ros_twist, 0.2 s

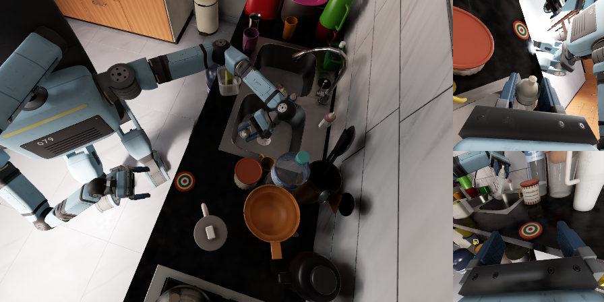R 427 195 1006, 33 94 -8, 94 -33 -2, 94. L 453 619 1086, -15 -81 -56, -85 -19 50, 40. Camera 768 356 1871, -33 19 -92, 47 88 1

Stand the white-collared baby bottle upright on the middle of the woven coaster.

right_twist: {linear: {x: 0.005, y: 0.052, z: -0.035}, angular: {x: -0.05, y: -0.02, z: 0.05}}
right_gripper: {position: 0.094}
left_twist: {linear: {x: 0.004, y: -0.174, z: 0.032}, angular: {x: -0.36, y: -0.35, z: -0.43}}
left_gripper: {position: 0.034}
